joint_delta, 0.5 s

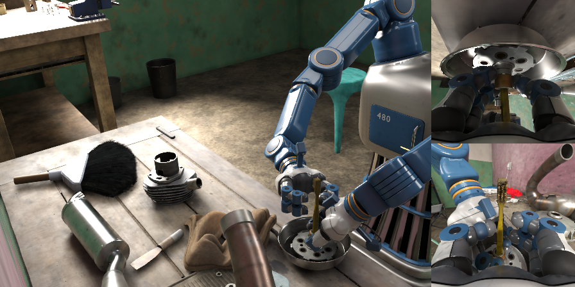R joints 5 109 48 29 43 42 -43, 680 190 127, 41 91 0, 91 -41 0, 19, tips 0 -22 108, 15 20 110, -15 20 109. L joints 34 92 64 35 -49 60 -168, 679 206 54, 27 -59 -76, 91 42 0, 16, tips 0 23 115, 15 -17 116, -15 -15 117. Torso joints 8. Camera 1212 746 649, -44 -78 -44, -85 53 -8

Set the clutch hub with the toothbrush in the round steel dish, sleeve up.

R539480506572503477469505t500498500i500502500m500503500 L501499500502500499500501t500501500i500499500m500499500
